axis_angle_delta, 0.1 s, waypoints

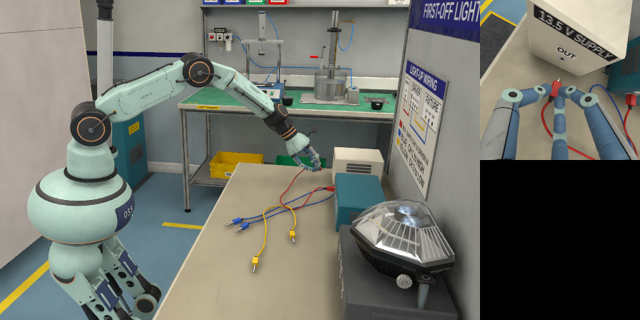R 704 276 49, 63 -8 -77, -13 -99 0, 6, tips 0 -23 145, 7 1 147, -3 1 146. Base. Camera 599 -1148 608, -12 93 -35, 99 13 0

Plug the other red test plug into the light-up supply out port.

position: 0.0 0.0 -0.1; gripper: 1.8; thumb: 0.0 1.6 -0.7; index: -2.6 -1.2 -2.0; middle: 2.2 -1.2 -1.7
base: 0.0 -0.1 0.0
